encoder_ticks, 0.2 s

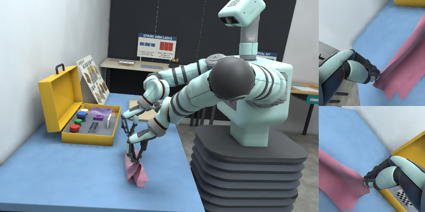R joints 73 29 -66 109 74 -119 126, 474 6 91, -1 0 -100, 100 0 -1, 0, tips 14 33 105, 20 41 105, 3 38 105. L joints 97 71 -108 131 56 -72 123, 453 196 79, 0 0 -100, -100 0 0, 0, tips 13 -34 105, 19 -43 106, 3 -40 105. Torso joints 225. Base. Camera 521 972 488, -15 -95 -28, -99 13 11
2876,2374,1297,3294,2887,693,3487,0,14,33,105,20,41,105,3,38,105,3150,2850,819,3541,2689,1233,3449,0,13,-34,105,19,-43,106,3,-40,105,225,0,0,2048

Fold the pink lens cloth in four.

2867,2371,1294,3274,2854,726,3454,0,14,51,98,17,32,101,4,33,102,3139,2841,820,3525,2677,1236,3453,0,14,-49,100,17,-33,102,3,-37,103,225,0,0,2048
